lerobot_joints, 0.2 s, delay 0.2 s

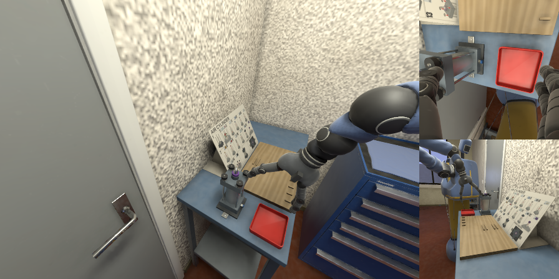R joints 128 51 -117 142 -55 9 -67, 529 -136 174, 14 33 -93, -34 -87 -36, 152, tips 0 -87 178, 15 91 178, -15 91 178. Torso joints 634. Base. Camera 141 10 619, 82 17 -55, 20 -98 -1
{"j1.pos": 128.3, "j2.pos": 51.3, "j3.pos": -117.3, "j4.pos": 142.4, "j5.pos": -54.5, "j6.pos": 8.7, "j7.pos": -66.5, "grip.pos": 100, "thumb_x.pos": 0.0, "thumb_y.pos": -86.7, "thumb_z.pos": 178.5, "index_x.pos": 15.2, "index_y.pos": 90.9, "index_z.pos": 177.9, "middle_x.pos": -15.2, "middle_y.pos": 90.6, "middle_z.pos": 178.0, "t1.pos": 633.6, "forward.pos": 0.0, "left.pos": 0.0, "turn_left.pos": 0.0}

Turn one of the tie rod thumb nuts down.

{"j1.pos": 126.9, "j2.pos": 48.1, "j3.pos": -116.5, "j4.pos": 140.0, "j5.pos": -54.2, "j6.pos": 8.7, "j7.pos": -66.0, "grip.pos": 100, "thumb_x.pos": 0.0, "thumb_y.pos": -93.3, "thumb_z.pos": 175.5, "index_x.pos": 15.2, "index_y.pos": 91.0, "index_z.pos": 177.6, "middle_x.pos": -15.2, "middle_y.pos": 90.8, "middle_z.pos": 177.6, "t1.pos": 633.3, "forward.pos": -0.1, "left.pos": 0.1, "turn_left.pos": 0.0}
